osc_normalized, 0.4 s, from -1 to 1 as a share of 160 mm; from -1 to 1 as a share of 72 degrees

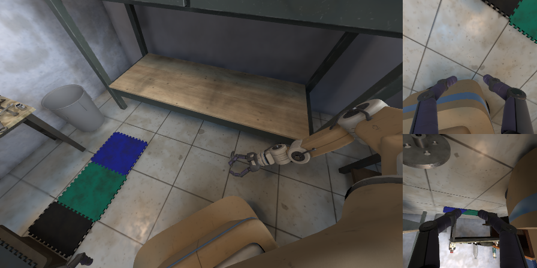R 357 -278 181, 32 68 -66, -91 42 0, 31, tips 0 -24 146, 0 23 146. L 240 359 249, 0 0 -100, 97 -26 0, 50, tips 0 34 146, 0 -33 147. Base. Head -26 56. Camera 209 -31 853, 50 -24 -83, -44 -90 0

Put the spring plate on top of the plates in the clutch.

[-0.028, -0.014, -0.238, -0.005, 0.001, 0.041, 0.47, 0.000, 0.000, 0.000, 0.000, 0.000, 0.000, 0.000, 0.000, 0.000, 0.000, 0.000, 0.000, 0.20, 0.000, 0.000, 0.000, 0.000, 0.000, 0.000, 0.000, 0.000, 0.000, 0.000, 0.000]
